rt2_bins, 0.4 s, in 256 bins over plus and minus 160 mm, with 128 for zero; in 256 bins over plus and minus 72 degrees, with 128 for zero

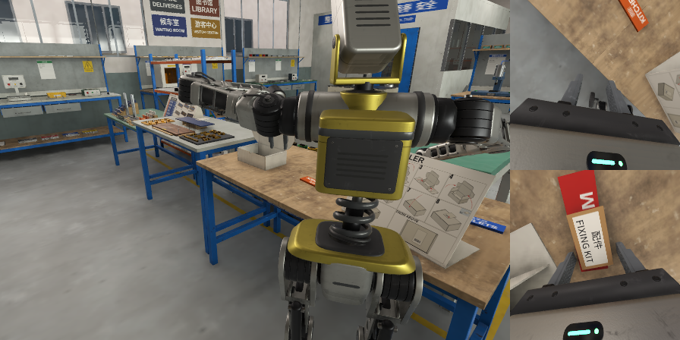R 553 -261 26, 20 14 -97, 57 -82 0, 74. L 394 268 268, 31 -1 -95, -5 -100 -1, 44. Base. Camera -691 51 576, 90 26 -35, 27 -96 -1

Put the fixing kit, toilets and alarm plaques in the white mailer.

0 128 127 121 128 128 127 176 128 128 128 128 128 128 153 128 128 128
